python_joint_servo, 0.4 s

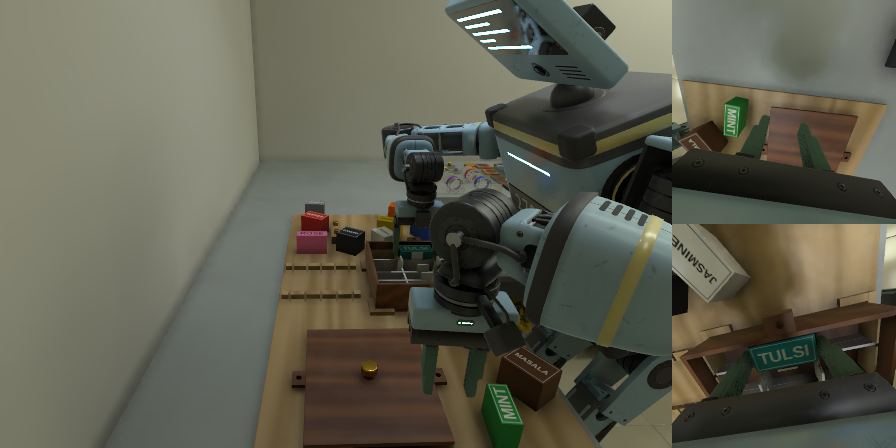R joints 103 41 -89 137 80 -92 6, 321 -137 68, 0 0 -100, -100 0 0, 87. L joints 119 77 -91 121 93 -93 128, 400 378 141, 0 0 -100, 99 -11 0, 40. Torso joints 436. Base. Camera 558 754 511, -4 -92 -39, -100 4 2
right.servo_j([1.796, 0.708, -1.555, 2.387, 1.398, -1.602, 0.106])
right.gripper.move(0.087)
left.servo_j([2.077, 1.343, -1.589, 2.111, 1.628, -1.628, 2.232])
left.gripper.move(0.040)
torso.move(0.436)
base.move(0.000, 0.000, 0.000)

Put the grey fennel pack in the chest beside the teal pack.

right.servo_j([1.881, 0.725, -1.505, 2.394, 1.518, -1.626, 0.101])
left.servo_j([2.079, 1.344, -1.587, 2.112, 1.629, -1.631, 2.233])
